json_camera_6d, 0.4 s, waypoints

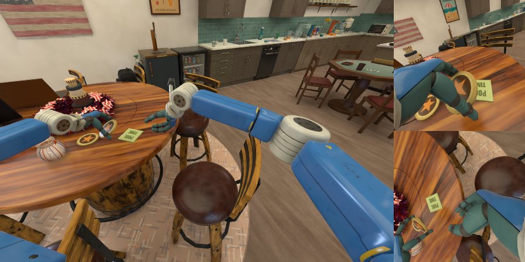R -185 -29 606, -94 23 25, 34 45 83, 35, tips 15 22 124, 21 72 126, 4 72 125. L -408 -16 700, 38 50 78, 29 73 -61, 95, tips 15 14 122, 21 -95 125, 4 -96 125. Base. Head 3 39. Camera 531, 0 -78 -62
{"right": {"position": [-0.185, -0.029, 0.606], "rotation": [-0.077, -0.862, 0.501, 0.336, 0.450, 0.827], "gripper": 0.035, "thumb": [0.015, 0.022, 0.124], "index": [0.021, 0.072, 0.126], "middle": [0.004, 0.072, 0.125]}, "left": {"position": [-0.408, -0.016, 0.700], "rotation": [0.877, -0.462, -0.135, 0.292, 0.734, -0.613], "gripper": 0.095, "thumb": [0.015, 0.014, 0.122], "index": [0.021, -0.095, 0.125], "middle": [0.004, -0.096, 0.125]}, "base": [0.000, 0.000, 0.000], "head": [0.052, 0.682]}

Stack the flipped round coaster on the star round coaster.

{"right": {"position": [-0.113, -0.035, 0.588], "rotation": [-0.081, -0.861, 0.503, 0.333, 0.452, 0.827], "gripper": 0.036, "thumb": [0.015, 0.022, 0.124], "index": [0.021, 0.072, 0.126], "middle": [0.004, 0.072, 0.125]}, "left": {"position": [-0.501, -0.031, 0.709], "rotation": [0.862, -0.453, 0.227, 0.482, 0.594, -0.644], "gripper": 0.079, "thumb": [0.015, 0.004, 0.126], "index": [0.021, -0.088, 0.126], "middle": [0.004, -0.093, 0.125]}, "base": [0.000, 0.000, 0.000], "head": [0.052, 0.682]}
